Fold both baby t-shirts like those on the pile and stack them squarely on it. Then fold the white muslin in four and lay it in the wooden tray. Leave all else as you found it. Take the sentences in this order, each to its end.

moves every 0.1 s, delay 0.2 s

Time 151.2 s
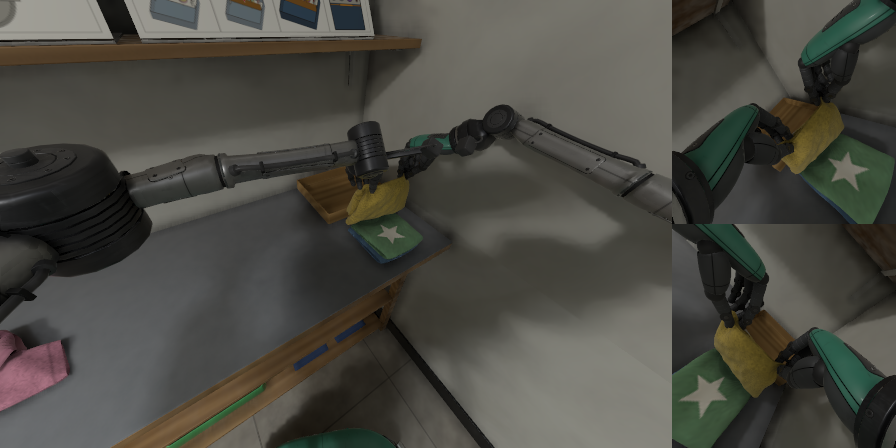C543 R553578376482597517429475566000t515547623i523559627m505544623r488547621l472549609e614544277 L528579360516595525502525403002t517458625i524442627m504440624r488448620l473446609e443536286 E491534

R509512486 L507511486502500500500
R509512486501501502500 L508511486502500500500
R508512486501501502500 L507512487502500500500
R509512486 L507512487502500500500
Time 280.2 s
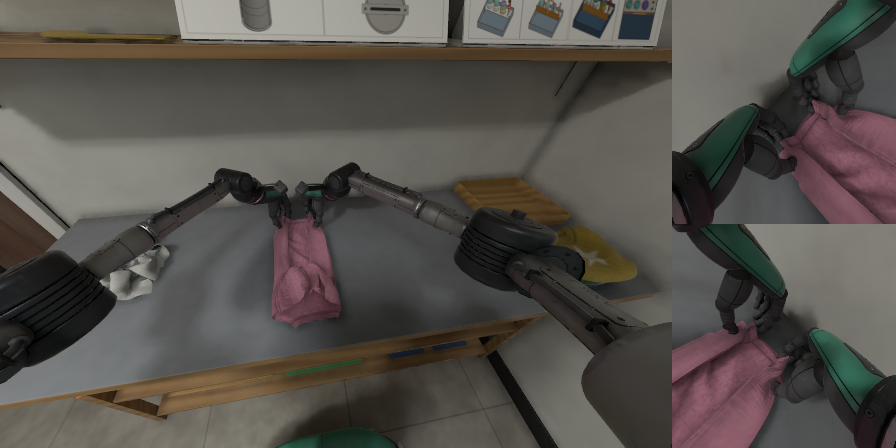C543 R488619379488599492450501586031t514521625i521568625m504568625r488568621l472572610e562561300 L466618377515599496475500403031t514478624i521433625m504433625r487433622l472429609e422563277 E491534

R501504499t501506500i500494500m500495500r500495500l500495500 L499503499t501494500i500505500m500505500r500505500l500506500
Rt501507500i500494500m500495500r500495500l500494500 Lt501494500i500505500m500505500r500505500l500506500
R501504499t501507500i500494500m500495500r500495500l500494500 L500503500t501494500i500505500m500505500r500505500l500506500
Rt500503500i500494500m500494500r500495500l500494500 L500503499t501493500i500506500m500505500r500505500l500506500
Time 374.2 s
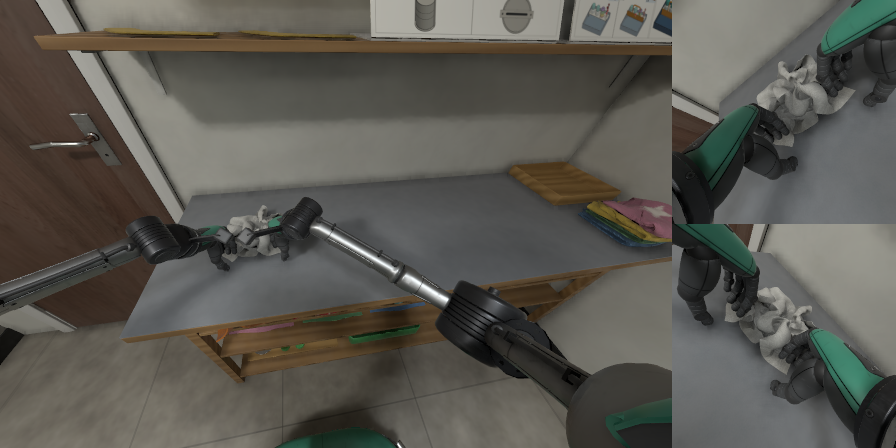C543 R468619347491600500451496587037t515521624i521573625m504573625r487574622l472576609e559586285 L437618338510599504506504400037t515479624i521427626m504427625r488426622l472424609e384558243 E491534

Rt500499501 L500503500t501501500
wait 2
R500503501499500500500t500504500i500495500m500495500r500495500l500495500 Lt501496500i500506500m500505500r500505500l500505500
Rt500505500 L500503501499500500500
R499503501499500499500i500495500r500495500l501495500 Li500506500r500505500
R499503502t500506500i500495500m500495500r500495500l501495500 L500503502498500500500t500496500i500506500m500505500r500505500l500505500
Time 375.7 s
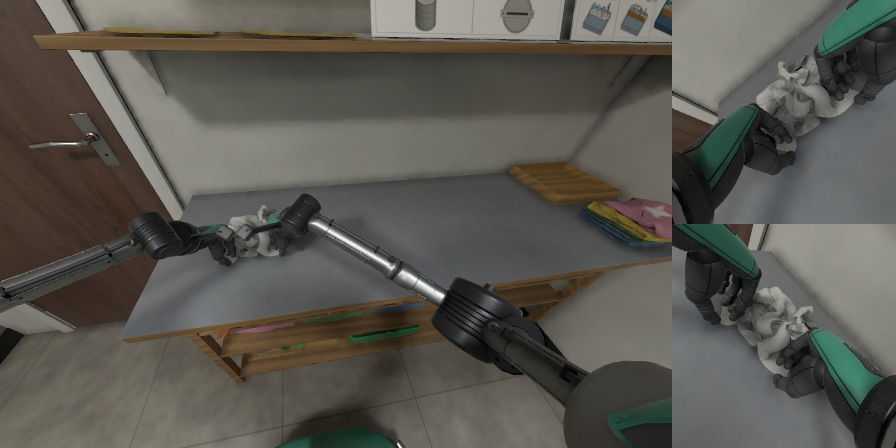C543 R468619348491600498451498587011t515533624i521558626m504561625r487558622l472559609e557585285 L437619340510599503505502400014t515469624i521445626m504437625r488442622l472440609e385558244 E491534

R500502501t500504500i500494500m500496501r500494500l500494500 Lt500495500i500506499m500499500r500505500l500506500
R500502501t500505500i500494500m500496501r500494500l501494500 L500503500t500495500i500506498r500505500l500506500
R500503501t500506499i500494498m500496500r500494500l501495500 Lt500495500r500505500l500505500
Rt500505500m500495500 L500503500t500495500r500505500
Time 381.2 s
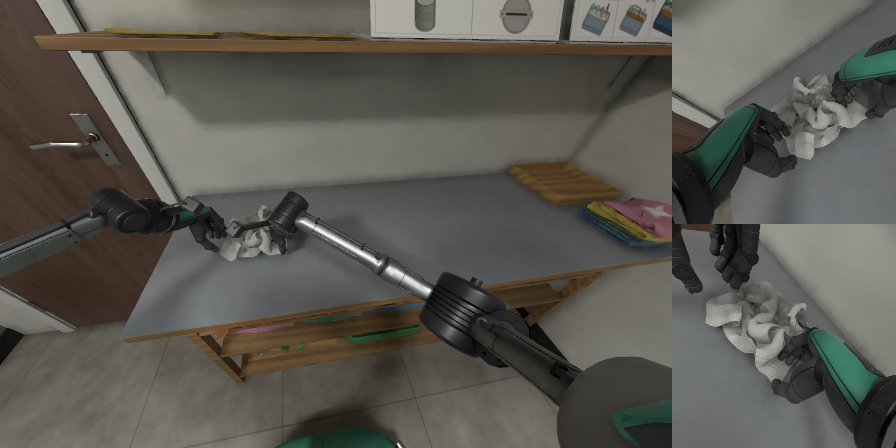C543 R468620352499600501460499591031t514523624i521570625m504569625r487570621l472572609e552583287 L432608344521598502502502400032t515477625i521430625m504430625r487430621l472427609e383554242 E491534

Rt502514497i500493498m500497499
Rt502512498i500495499r500497500l500498500
Rt501506499i500498500m500498500l500498500
Rt500498501i500501501r500498500
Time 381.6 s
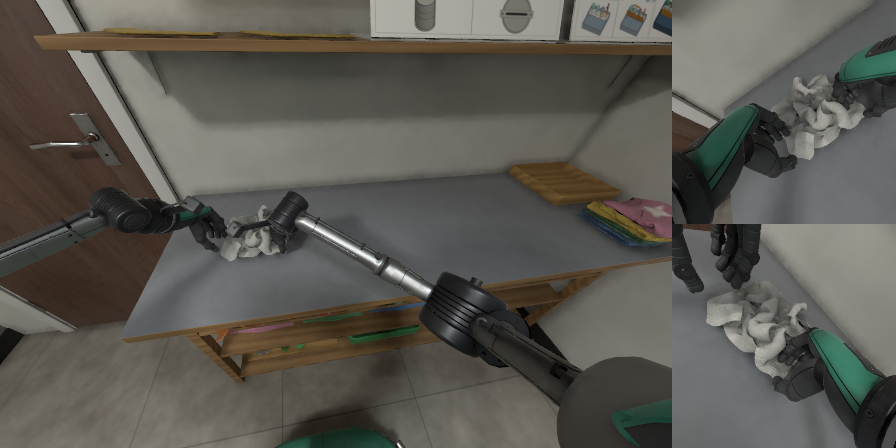C543 R468620352499600501460499591017t515534622i521563624m504567624r487565621l472567609e552584287 L432607344521598502502502400032t515477625i521430625m504430625r487430621l472427609e383554242 E491534

R501504499500501499500t500496501r500498500l500497500
R501504499t500495502r500497500
hold
Rt500495502i500502501m500499501
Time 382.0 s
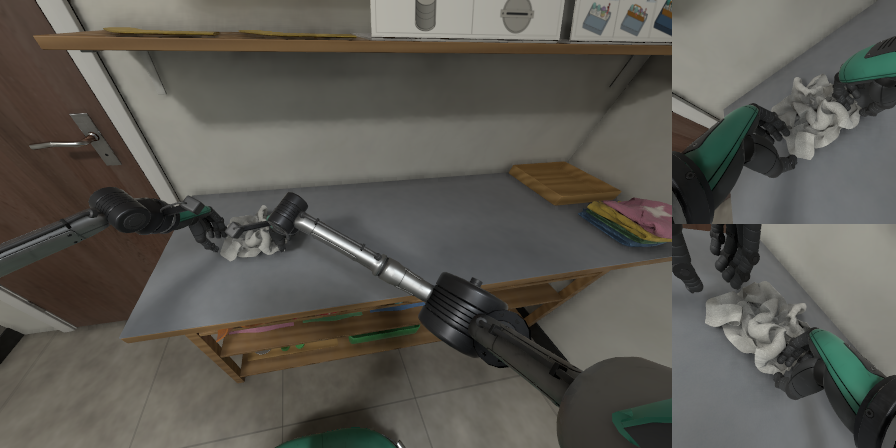C543 R468620352499600502460498592016t516533622i521563624m504566624r487562621l472564609e552584287 L432607344521598502502502400032t515477625i521430625m504430625r487430621l472427609e383554242 E491534

Rt500501500i500499500m500498500l500499500
Rt501512496i500493498m500494499r500499500
Rt503524490i499486495m500491497l500498500
Rt503528487i499484494m500490497r500499500
Rm500491498r500499500
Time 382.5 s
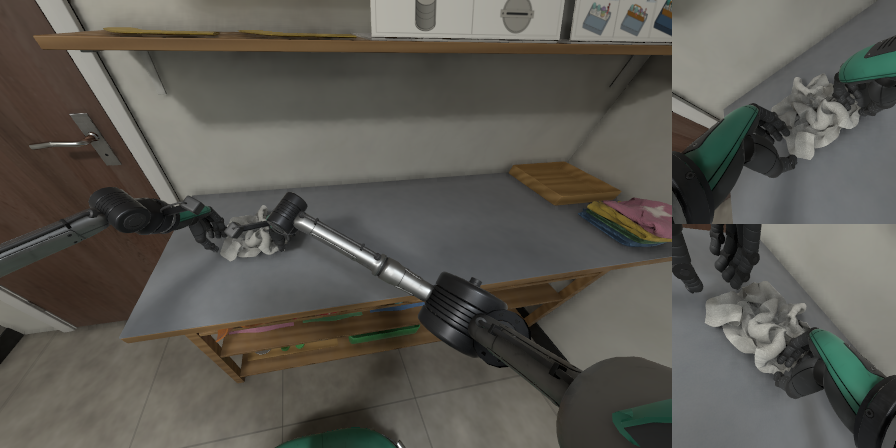C543 R468620352499600502460498592003t517542620i520557623m504563624r487560621l472562609e552584287 L432607344521598502502502400032t515477625i521430625m504430625r487430621l472427609e383554242 E491534

Ri500488496r500498500l500499500
R502505500t502521490m501490498l500498500
Ri500486495m501490497r500498500
R502505500499500500500t501521490i499485495m501489497r500498500l501497500
Ri499484494r500497500
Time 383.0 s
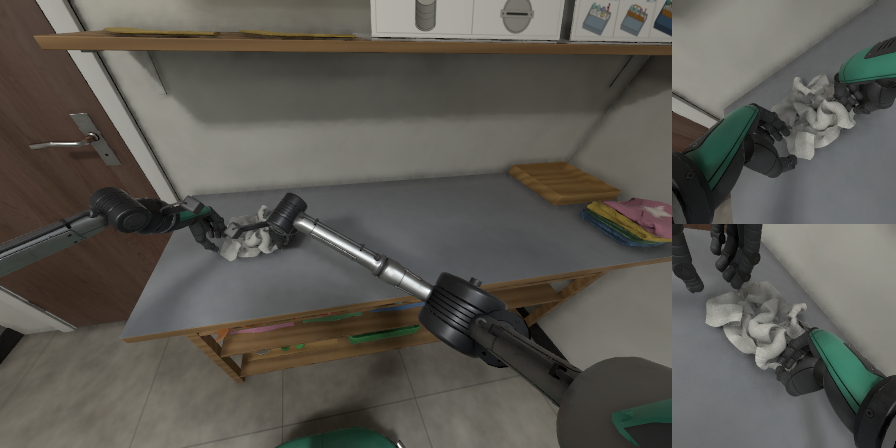C543 R468620352499600502460498592000t518545620i521558624m504561624r487558621l472560609e552584287 L432607344521598502502502400032t515477625i521430625m504430625r487430621l472427609e383554242 E491534

R501505500t501521490i499483494m500495499l500497500
Rt502521489i499482493m500494498r500497500
Rt501522488l500498500
Ri498481493m500494498r500498500l500498500
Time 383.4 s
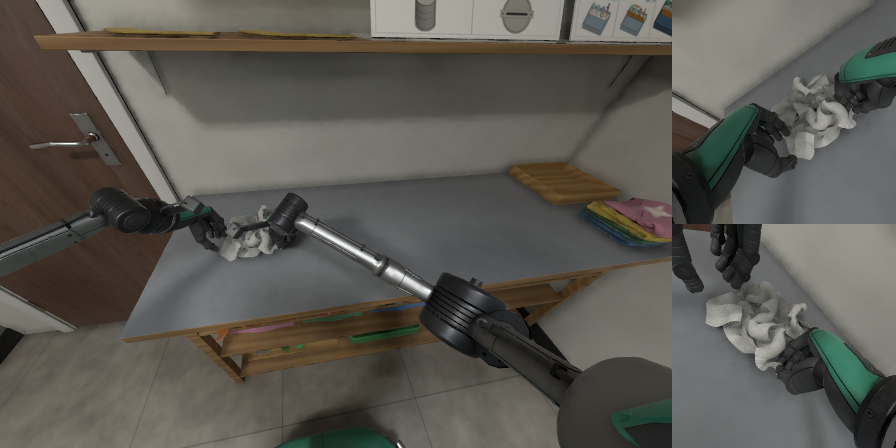C543 R468620352499600502460498592000t518546620i522558624m504555623r487555621l472557609e552584287 L432607344521598502502502400032t515477625i521430625m504430625r487430621l472427609e383554242 E491534

Rt501523488
Rr500499500
R502505500t502524487i499480492m501494497r500498500l500499500
Rt502525487l500498500
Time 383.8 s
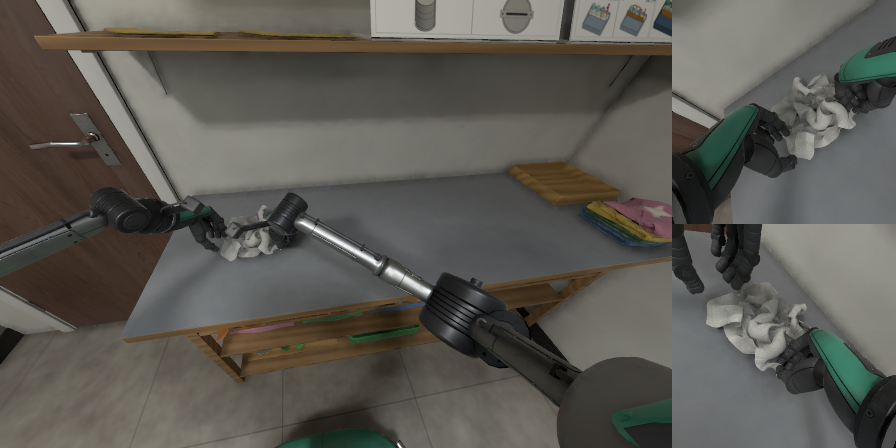C543 R467620352498600502460498592000t517545621i520558625m504554623r487553621l472555609e552584287 L432607344521598502502502400032t515477625i521430625m504430625r487430621l472427609e383554242 E491534

hold
hold
Rm500494498
hold
hold
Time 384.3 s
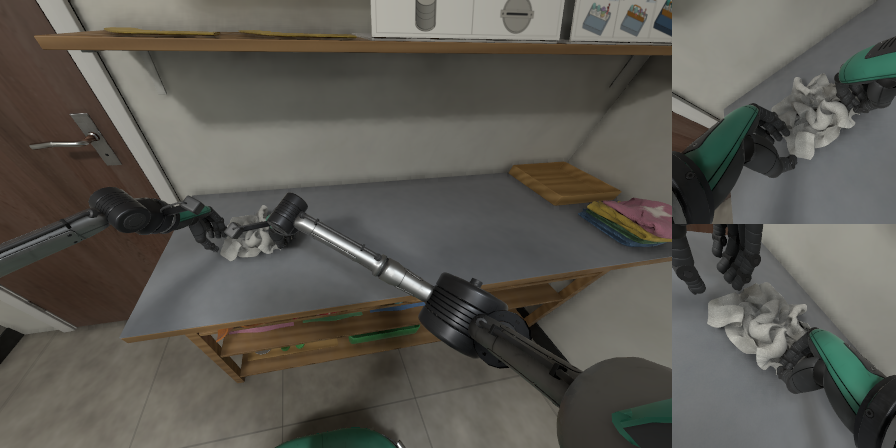C543 R467620351498600502460498592000t515545621i516558625m504553624r487551621l472553609e552584287 L432607344521598502502502400032t515477625i521430625m504430625r487430621l472427609e383554242 E491534

Rt504525486i504479492m501494497r500499500
hold
Rt503526486
Rm500493497l500499500
Rr500499500
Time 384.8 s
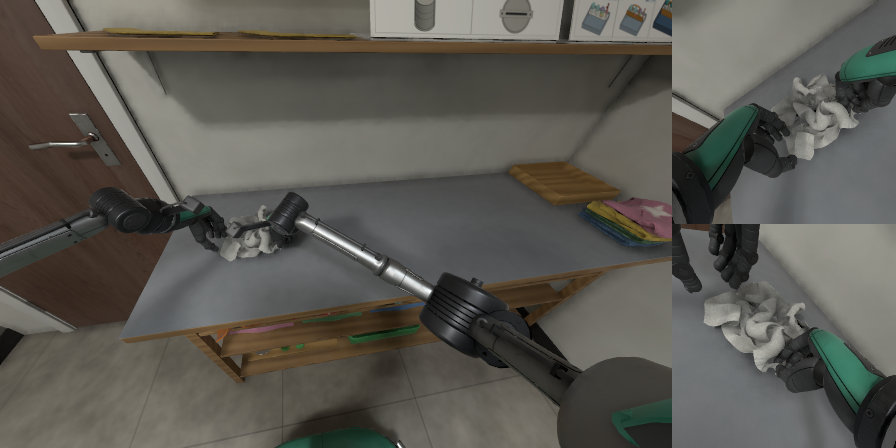C543 R468620352498600502460498592000t517548620i527555625m505553624r487551621l472553609e552584287 L432607344521598502502502400032t515477625i521430625m504430625r487430621l472427609e383554242 E491534

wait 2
R500503499
R500501499l501499500
R501498498499499500500 L500500501500499501500
R502495498m501492496 L501500501500498502500
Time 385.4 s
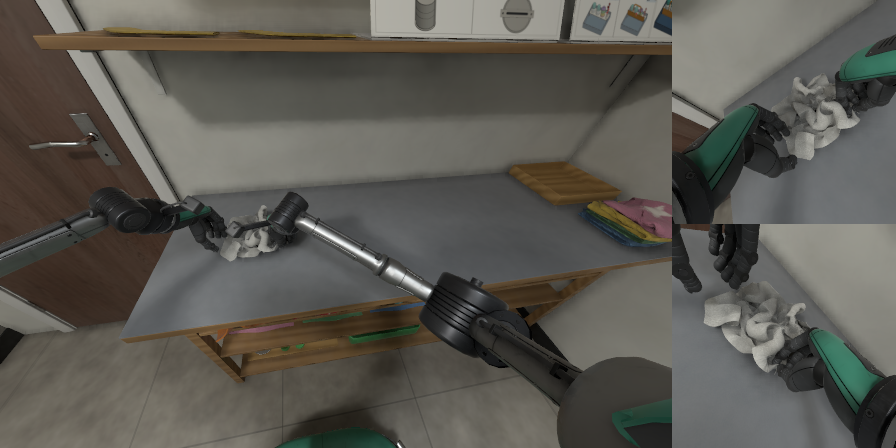C543 R468620352499600501460498592000t517548620i528554625m504553624r487550621l472552609e552584287 L432607344521598502502502400032t515477625i521430625m504430625r487430621l472427609e383554242 E491534

R505491499500498500500t503523487 L502500500499498503500
R506490499500498500500r500499500 L502500500499498504500
R508490498499498500500 L503501501500497504500
R510492498499498500500 L504502501500496504500
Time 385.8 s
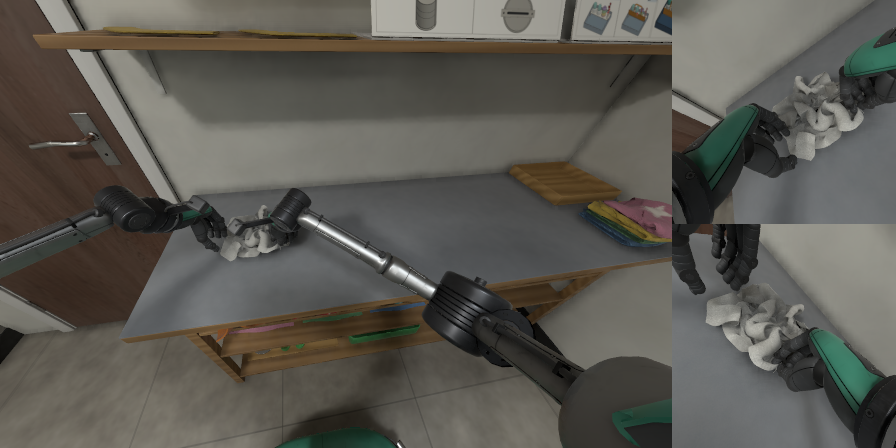C543 R469617351499600501458499591000t517549620i528554625m504553624r487550621l473551609e554583287 L432608344516599502505501400032t515477625i521430625m504430625r487430621l472427609e384554243 E491534

R514493496500497501500 L504502501499496505500
R517494495500497501500 L504502501499495506500
R517495495499497501500 L505502501500495505500
R516496496499497500500 L505501501500496504500
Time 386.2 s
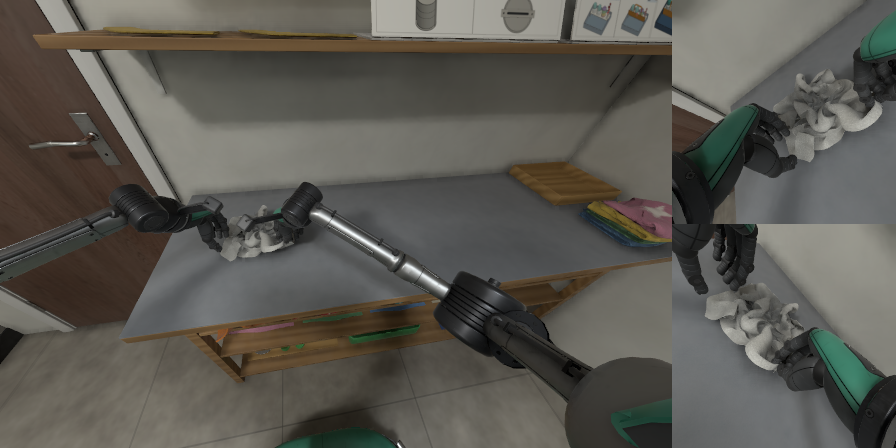C543 R475614349498600500454499589000t517549620i528554625m504553624r487549621l473551609e560584286 L433609345509600502511501401032t515477625i521430625m504430625r487430621l472427609e386555246 E491534

R513498496 L503501501499497504500
R509498497500499500500 L502501501499498503500
R505499498 L501500500
hold
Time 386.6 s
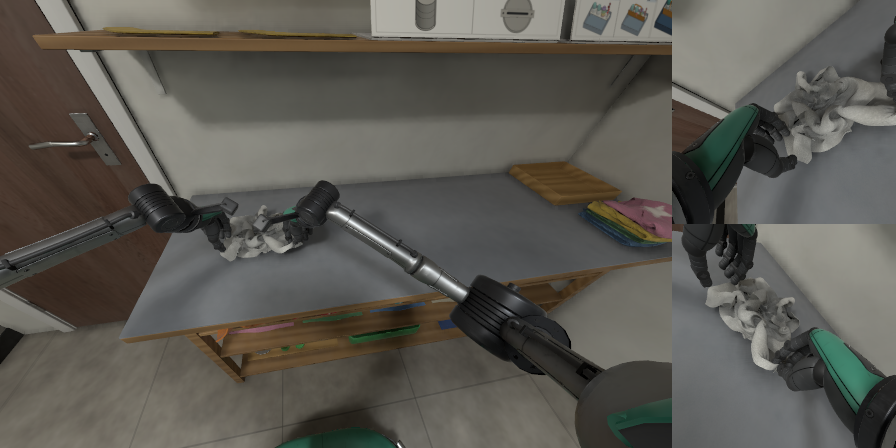C543 R481612348497600500452499587000t517549620i529554625m504553624r487549621l473551609e566585285 L435609345504600502516501401032t515477625i521430625m504430625r487430621l472427609e387556249 E491534

hold
hold
L500502500500498501500
L500505501500495502500
L501507502500493502500
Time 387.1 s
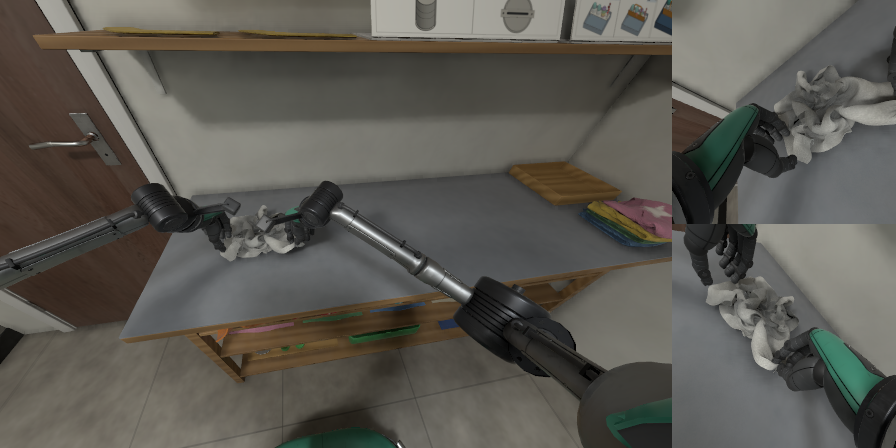C543 R481612348497600500452499587000t517549620i529554625m504553624r487549621l473551609e566585285 L435609345503600502517501401032t515477625i521430625m504430625r487430621l472427609e388556250 E491534

L501509502500492502500e505501507
L500509501500493502500
L500508501500495501500
L500509500500497501500
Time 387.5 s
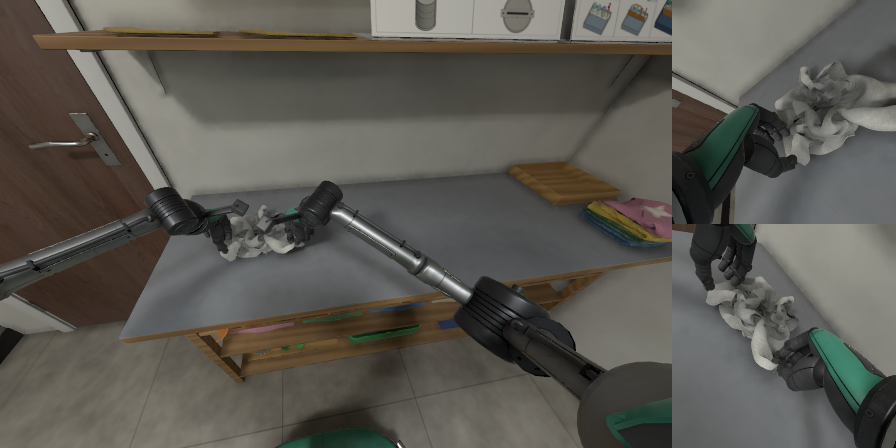C543 R481612348497600500452499587000t517549620i529554625m504553624r487549621l473551609e566585285 L435613346500600502527502404032t515477625i521430625m504430625r487430621l472427609e390557252 E491534

L500508501500498501500
L500507501500498500500
L500505500
hold
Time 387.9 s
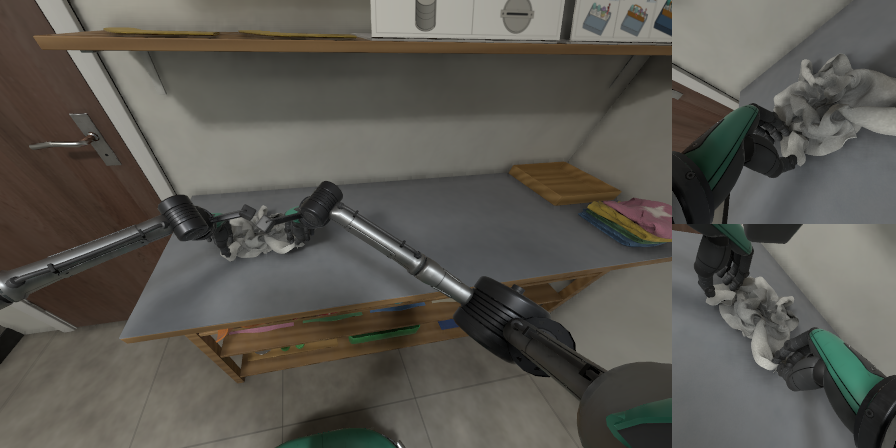C543 R481612348497600500452499587000t517549620i529554625m504553624r487549621l473551609e566585285 L435616347499600502531502405032t515477625i521430625m504430625r487430621l472427609e391559253 E491534

Li499500500
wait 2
L500500500
L500501500
L500503500
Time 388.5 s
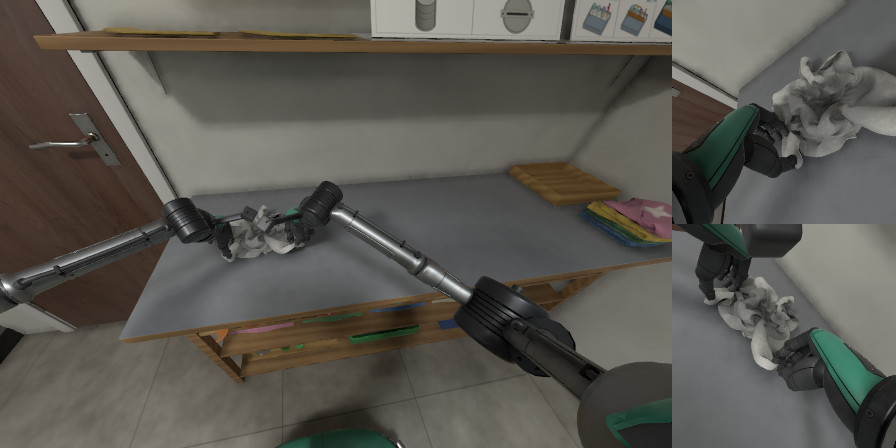C543 R481612348497600500452499587000t517549620i529554625m504553624r487549621l473551609e566585285 L435617347499600502532502405032t515477625i520430625m504430625r487430621l472427609e391559253 E491534

L500504500
L500504500
L500505500i501500500
L500505499i501500500
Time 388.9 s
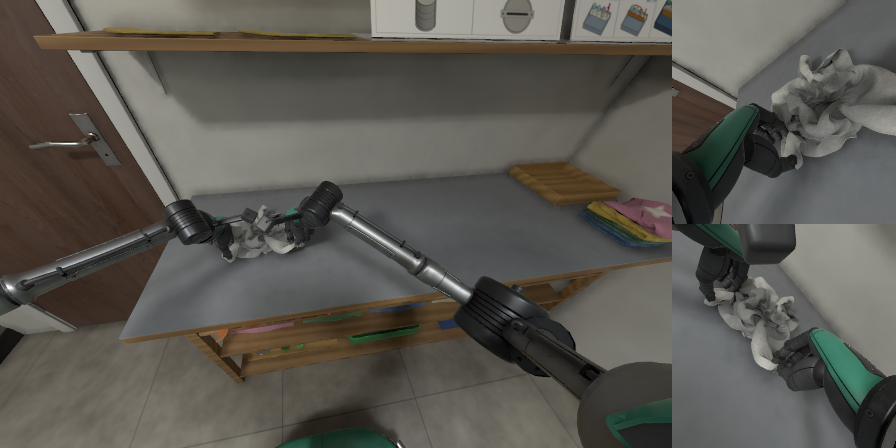C543 R481612348497600500452499587000t517549620i529554625m504553624r487549621l473551609e566585285 L434618347499600502532502405032t515477625i520430625m504430625r487430621l472427609e391560253 E491534

L500506499
hold
Lt500500499
L501505500m501500500
hold
Lt500499500
Lt500498500r500503500l500504500
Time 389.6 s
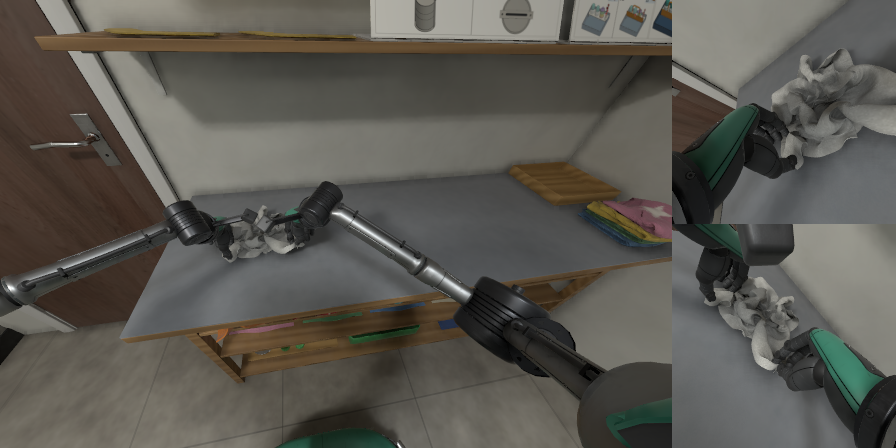C543 R481612348497600500452499587000t517549620i529554625m504553624r487549621l473551609e566585285 L434619347499600503532503405031t515477624i521431625m504430625r487430621l472427609e391560254 E491534

Lt501492499i500503500m500502500r500505500l500506500
Lt501487497i500506499m500503499r500505500
Lt501489498m500504499r500504500
Lt500496499i500504499r500503500l500502500
L501504498t499502501i500502500l500502500
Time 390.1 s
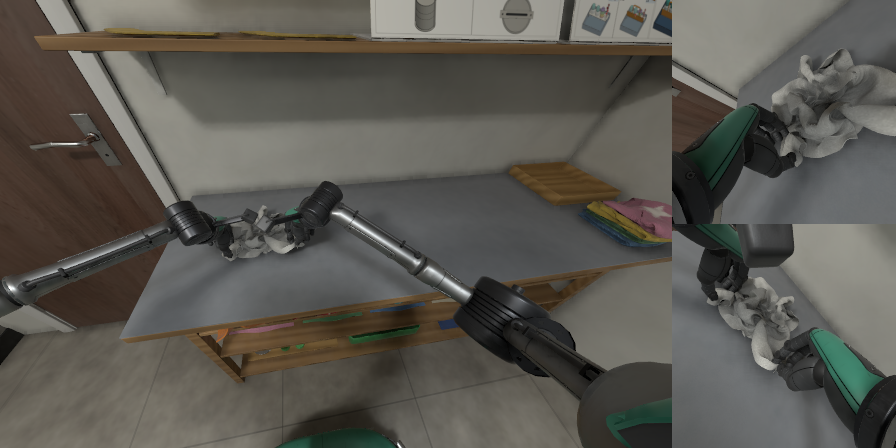C543 R481612348497600500452499587000t517549620i529554625m504553624r487549621l473551609e566585285 L434619347499600503532503405020t516468622i521433625m505433625r487434621l472433609e391560254 E491534

Lt499505502m499500501r500502500l500502500
Li500501501l500502500
Lt500503501r500502500
Lm500501500r500502500l500502500
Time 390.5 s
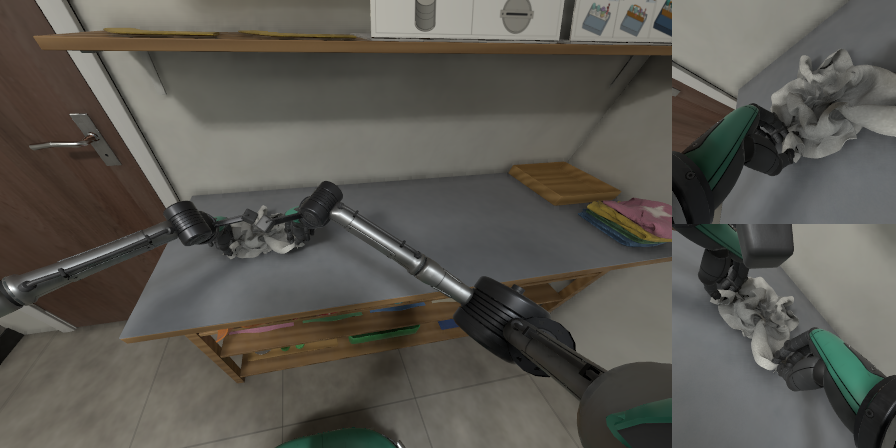C543 R481612348497600500452499587000t517549620i529554625m504553624r487549621l473551609e566585285 L435619347499600503532503405020t515468623i521433625m504434625r487437621l472435609e391560254 E491534

Lt500499500i500503500r500502500l500502500
Lt501489497i500508498m500504499
Lt502477492i500514496m500507498
Lt504469486i500520494m501510497r500501500l500501500
Lr500502500l500502500
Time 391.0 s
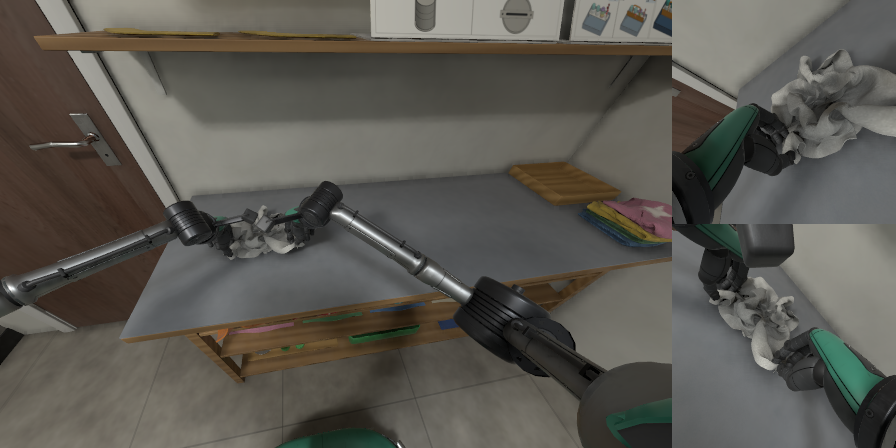C543 R481612348497600500452499587000t517549620i529554625m504553624r487549621l473551609e566585285 L435619347499600503532503405014t516465623i521436625m504437624r487440621l472437609e391560253 E491534

Lt503482491i499514495m500506498r500503500l500503500
Lt502483491i499515494m500504499r500503500l500503500
Lt502483492i499516494m500504499r500503500l500503500
L500504500i499517494m500505499
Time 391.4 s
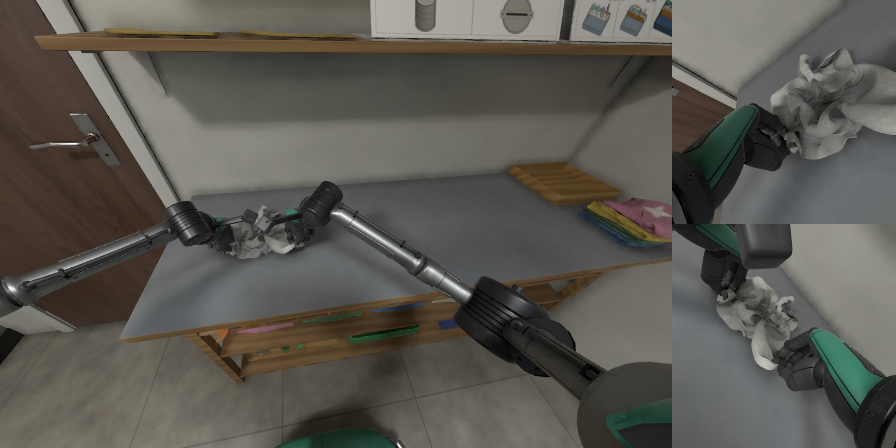C543 R481612348497600500452499587000t517549620i529554625m504553624r487549621l473551609e566585285 L435619347499600503532503405000t516452618i521441624m504444622r487442621l472440609e391560254 E491534

Lr500502500l501502500
Lt503482490i498519493m500505498r500502500l501502500
Lt503481490r500503500l500503500
Lm501505498
L500504499
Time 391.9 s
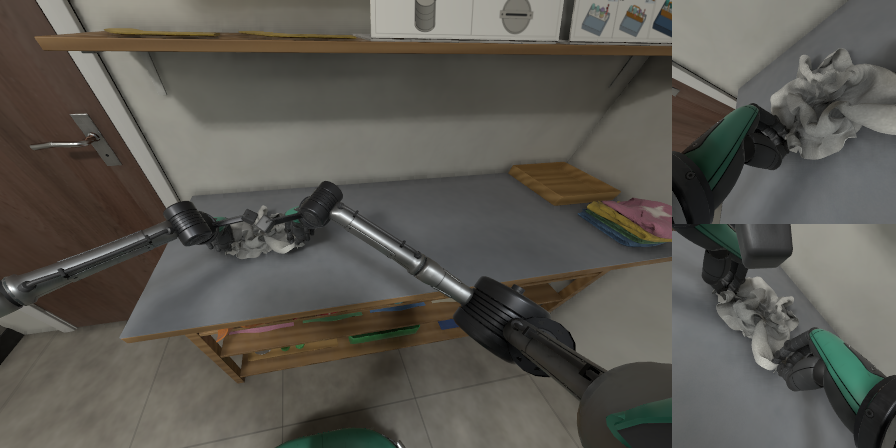C543 R481612348497600500452499587000t517549620i529554625m504553624r487549621l473551609e566585286 L435619347499600503532503405000t516452619i521441625m504447622r487445622l473443609e391560254 E491534

Lt503480489i499520492
L500504500m500505498r500501500
hold
Lm500505498l500501500
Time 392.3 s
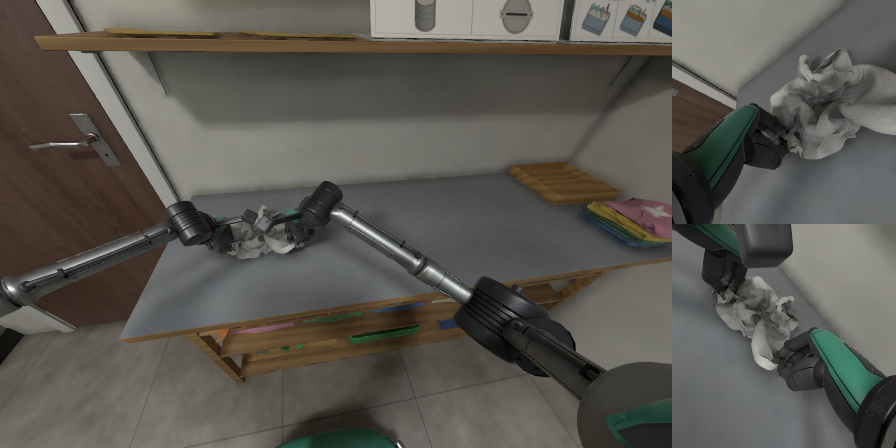C543 R481612348497600500452499587000t517549620i529554625m504553624r487549621l473551609e566585285 L435619347499600503532503405000t515452619i519440625m504447623r487447621l472445609e391560254 E491534

Li501521492
Lt504479489m501505498
hold
Li499521491m500505498r500501500l501501500
Lt503478488
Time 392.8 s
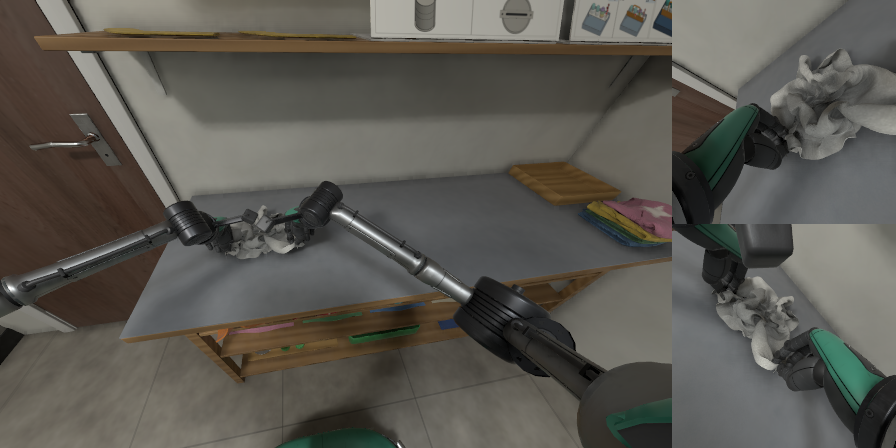C543 R481612348497600500452499587000t517549620i529554625m504553624r487549621l473551609e566585286 L434619347499600503532503405000t516452620i521441626m504449623r487448621l472446609e391560254 E491534

R500500501 L501504500
Li496521491r500501500
Lm501504499l500501500
R500499500 L501503499499501500500
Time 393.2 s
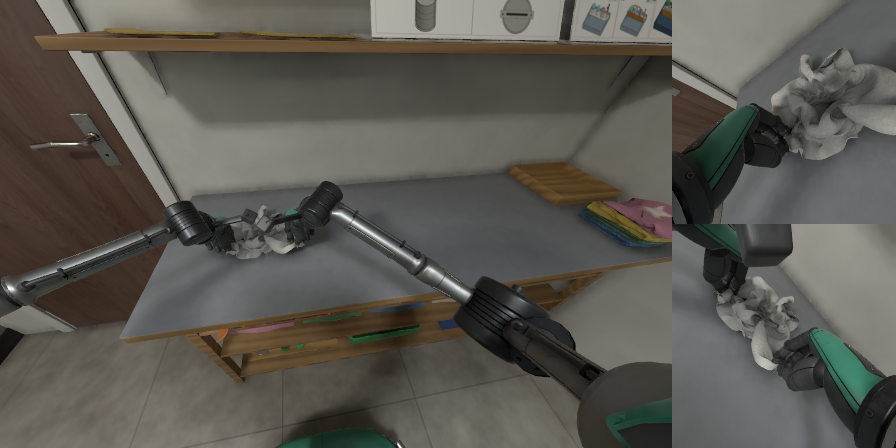C543 R481612348497600500452499587000t517549620i529554625m504553624r487549621l473551609e566585285 L434619347499600503532503405000t516449619i524442625m504450622r487449621l473447609e391560253 E491534

L500502499
R501497501 L500501499499501500500i497522491m500504498
R502496501 L500498499499501500500r500501500
R504494500 L499495498499502500500
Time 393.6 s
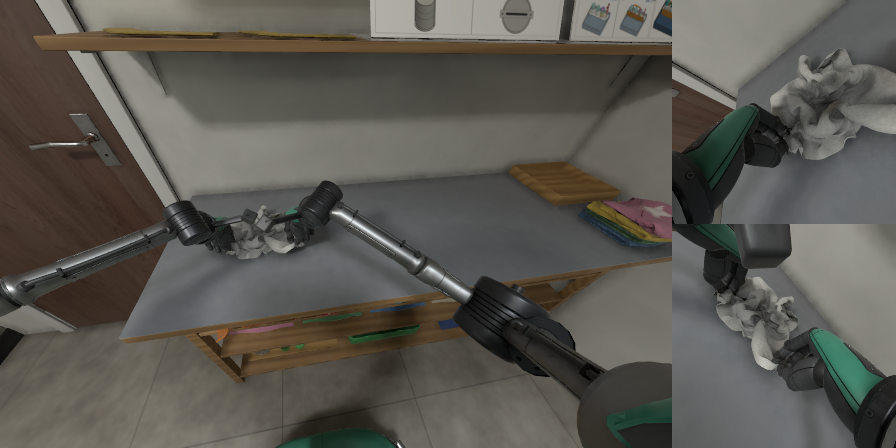C543 R481612348497600500452499587000t517549620i529554625m504553624r487549621l473551609e566585285 L435619347499600502531502405000t515449619i523441626m504450623r487449622l473448609e391560253 E491534

R505493499501501500500 L499492497499502500500t504479488m501504498
R506492499 L500490497499502500500
R507492500500501500500 L501489497500503500500i499523490
R509492500500502500500 L501488496500503500500m501505498l500501500
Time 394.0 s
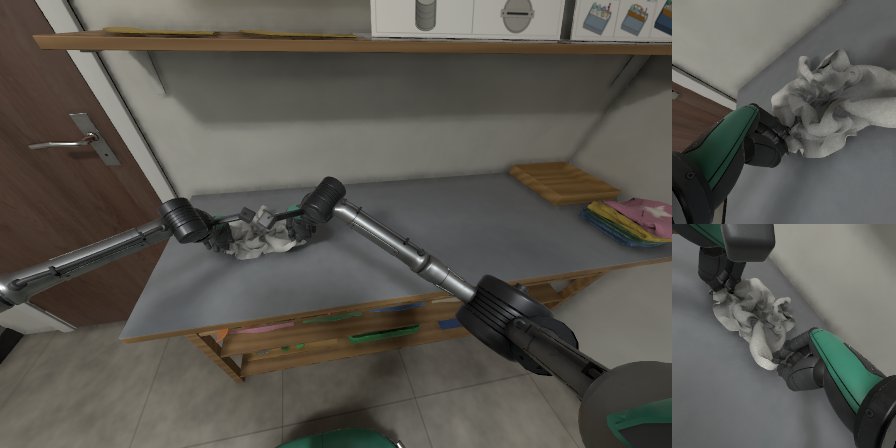C543 R483609348497600501452498588000t517549620i529554625m504553624r487549621l473551609e568584285 L434616346499600501529501404000t515449619i521441626m504450623r487450622l473448609e390558252 E491534

R509491500500502499500 L501487495500503500500
R511490499500502499500 L501486494500504500500
R513489499500502500500 L501485493500504499500
R515489498500502500500 L501485492499504499500
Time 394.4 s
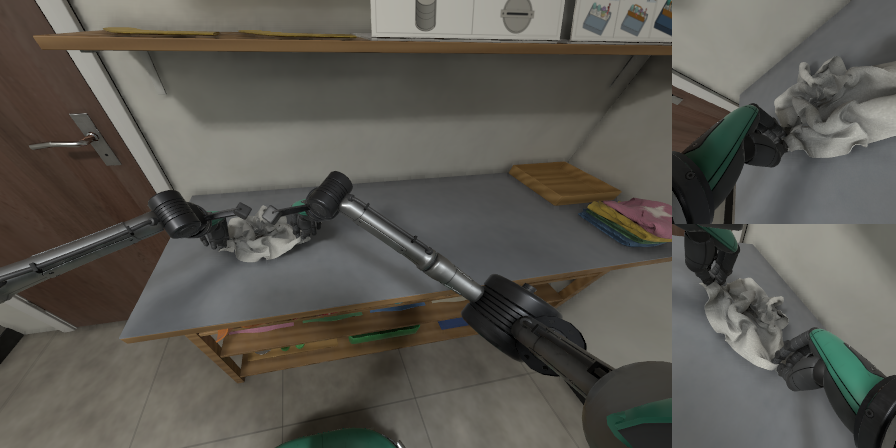C543 R487605348498600501454498589000t517549620i529554625m504553624r487549621l473551609e570583286 L435611344499600501524501403000t514450620i516440626m504450623r487450621l473449609e388556250 E491534

R516489498500503499500 L502484491499505500500
R518488498500503499500 L503483490500505500500
R520487498500503499500e515494500 L503482489500505500500
R519488498500503499500 L503482490500505500500
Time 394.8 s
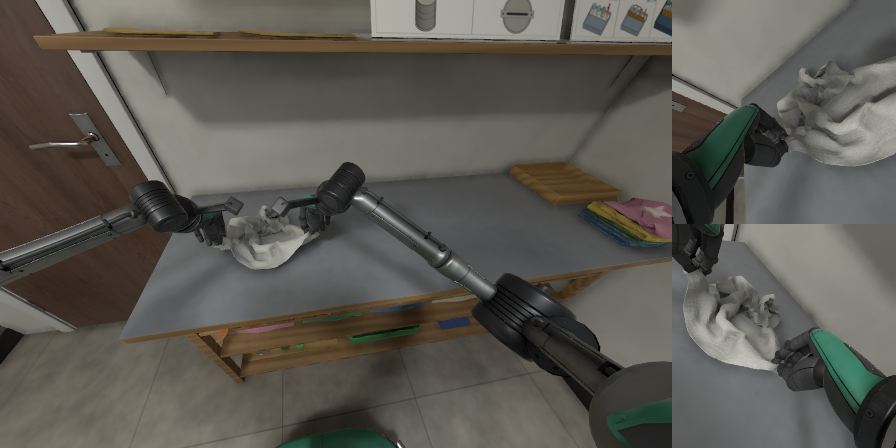C543 R493601347498600501458498591000t517549620i529554625m504553624r487549621l473551609e575582285 L435604340500600500518501402000t514450620i517440626m505450623r487450621l473449609e386554247 E491534

R516489499500503500500 L502485491500505500500
R513492499500502500500 L501489493
R510495499500502499500 L501491495500502500500
R506497499 L501495497500502500500
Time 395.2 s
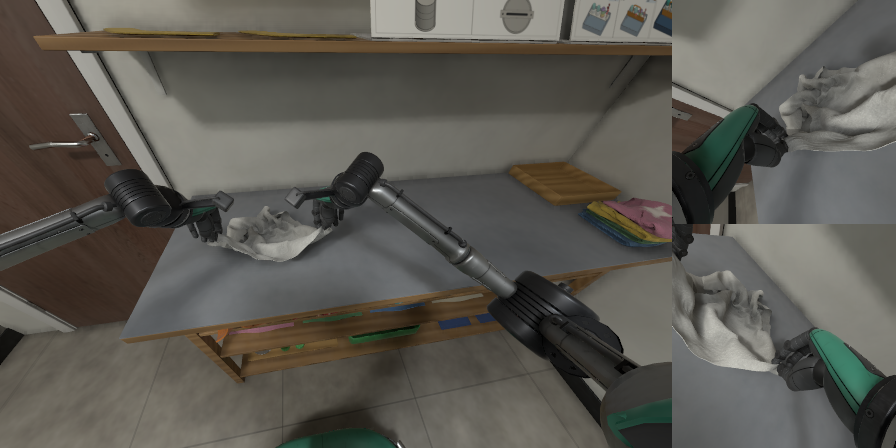C543 R501596347499600501462498592000t517549620i529554625m504553624r487549621l473551609e580581285 L436598336499600501511501401000t514450620i517440626m505450623r487450621l473449609e384551245 E491534

hold
hold
hold
hold
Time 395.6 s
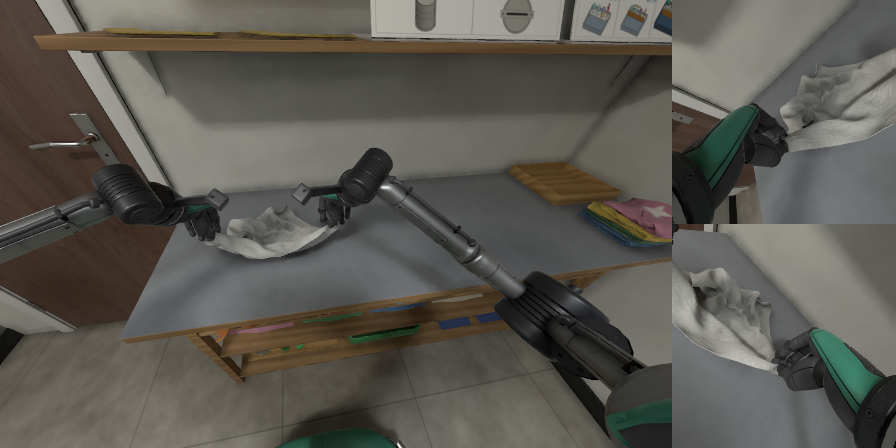C543 R503595346499600501463498593000t517549620i529554625m504553624r487549621l473551609e581580285 L437596335499600501509501400000t514450620i517440626m505450623r487450621l473449609e383551244 E491534

hold
hold
hold
hold
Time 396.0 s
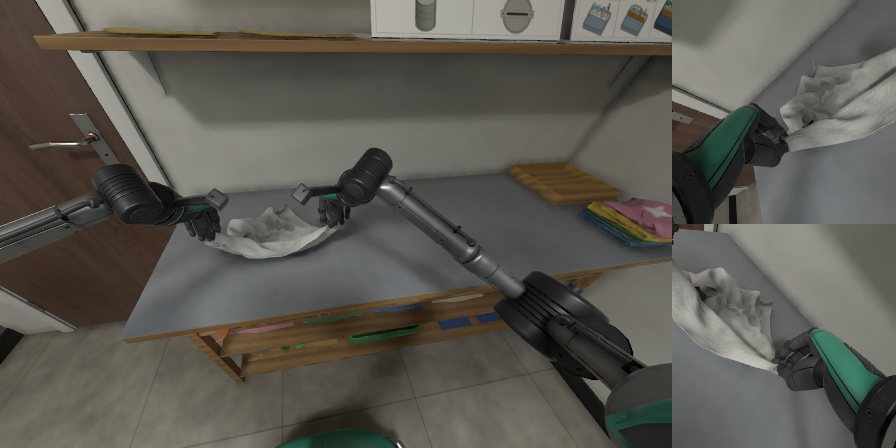C543 R503595346499600501463499593000t517549620i529554625m504553624r487549621l473551609e581580285 L437596335499600501509501400000t514450620i517440626m505450623r487450621l473449609e383551244 E491534

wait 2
R501496499 L501496498
R503493497 L502493497
R505489495 L503489495500501500500
R506487493501500501500 L504486493
R508483491 L505482491501502500500e497491496
